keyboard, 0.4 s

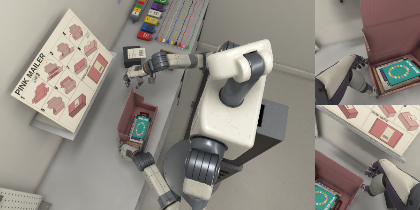R -114 1085 608, -17 97 -18, -97 -14 20, 32, tips 15 23 125, 21 70 126, 4 70 125, -12 71 122, -27 73 109. L -122 1282 347, 11 90 43, 98 -2 -21, 89, tips 17 6 125, 21 -98 126, 4 -96 126, -13 -94 122, -28 -93 108. Base. Camera 2122, 1 91 42, 100 -1 0

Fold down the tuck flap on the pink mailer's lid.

R> a2 f2 s5 i1 x4 thumb 0 4 -1 index 0 -3 -1 middle 0 -1 -1 ring 0 -3 0 little 0 -3 0 L> x15 thumb 1 -5 1 index 1 2 1 middle 0 1 0
